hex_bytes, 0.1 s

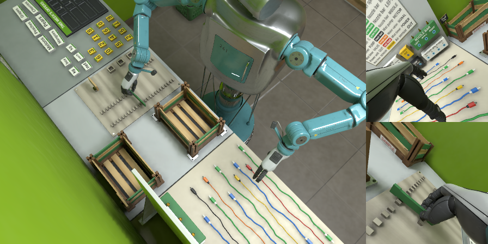R -254 1424 753, 0 100 0, -73 0 -68, 1, tips 15 39 124, 25 55 126, 6 55 125. L 334 1257 321, 0 100 0, 63 0 77, 96, tips 15 12 123, 21 -106 124, 4 -106 125. Base. Camera 1476, 0 92 38, 100 0 0

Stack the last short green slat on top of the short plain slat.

8767D879280380170FFFF800800800800800800800800800800800800800800800000800800800800800800800800800800800800
